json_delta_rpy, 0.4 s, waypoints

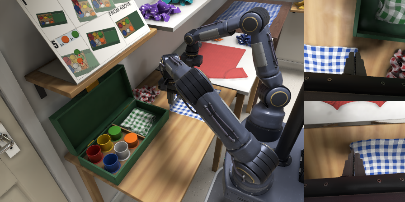R 491 -290 78, 2 0 -100, -100 -1 -2, 2. L 488 -29 77, 1 0 -100, 100 1 1, 2. Base. Camera 93 744 802, 42 -65 -64, -87 -49 -8

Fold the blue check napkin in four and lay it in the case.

{"right": {"position": {"x": -51.5, "y": -0.5, "z": 5.0}, "rotation": {"roll": -0.1, "pitch": -1.9, "yaw": 0.0}, "grip": 0.04}, "left": {"position": {"x": -51.5, "y": -0.5, "z": 5.0}, "rotation": {"roll": 0.0, "pitch": -2.1, "yaw": 0.0}, "grip": 0.03}, "base": {"forward": 0.0, "left": -0.1, "turn_left": 0.0}}
